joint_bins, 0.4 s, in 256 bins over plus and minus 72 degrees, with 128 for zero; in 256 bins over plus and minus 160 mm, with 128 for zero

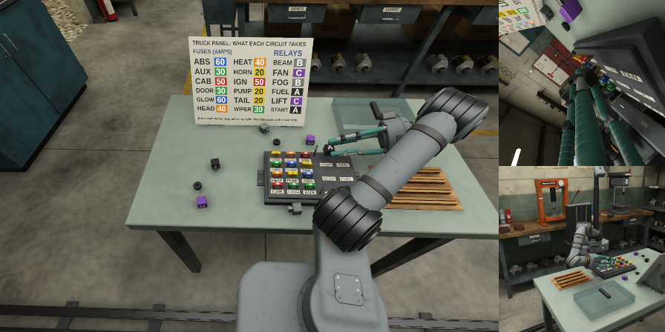R joints 7 43 57 80 -12 137 -115, 501 -75 97, -1 96 -29, 1 -29 -96, 32. Torso joints 621. Base. Head 2 54. Camera 14 170 645, 59 2 -81, 3 -100 0

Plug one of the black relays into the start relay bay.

128 128 130 127 129 127 128 46 128 128 128 128 128 128
